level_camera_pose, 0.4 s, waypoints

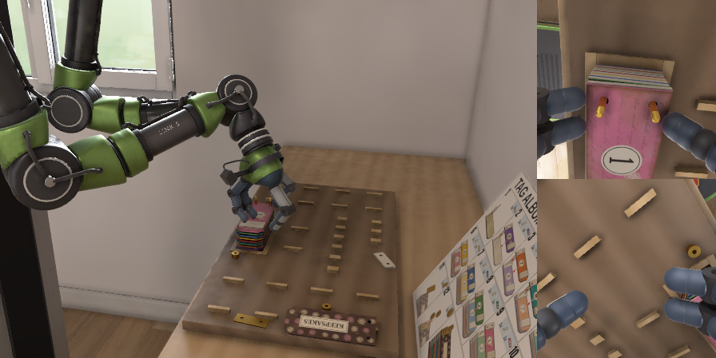R -9 451 901, 0 100 0, -71 0 70, 50, tips 0 -35 131, 12 33 132, -12 33 132. L -8 514 1123, 0 100 -2, 98 0 -19, 51, tips 0 32 130, 12 -35 135, -12 -35 136. Base. Camera 583, 0 37 93, 100 -1 0
R498613475500600500429500570050t500500500i500500500m500500500 L498628531500600498598500481051t500500500i500500500m500500500 B500500500

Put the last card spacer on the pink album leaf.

R498613475500600500429500570051 L500622529500600498597499476053t500503502i500501498m500502498
